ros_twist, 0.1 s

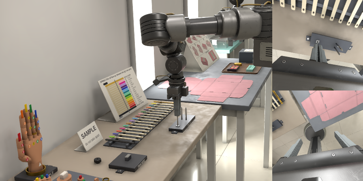R 356 -151 296, 0 0 -100, 0 -100 0, 110. L 393 319 75, 0 0 -100, 24 -97 0, 3. Camera -532 1737 665, 60 -75 -28, -79 -61 -6

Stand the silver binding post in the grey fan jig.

right_twist: {linear: {x: 0.000, y: 0.000, z: 0.000}, angular: {x: 0.00, y: 0.00, z: 0.00}}
right_gripper: {position: 0.110}
left_twist: {linear: {x: -0.001, y: 0.001, z: -0.007}, angular: {x: 0.00, y: 0.00, z: 0.00}}
left_gripper: {position: 0.000}
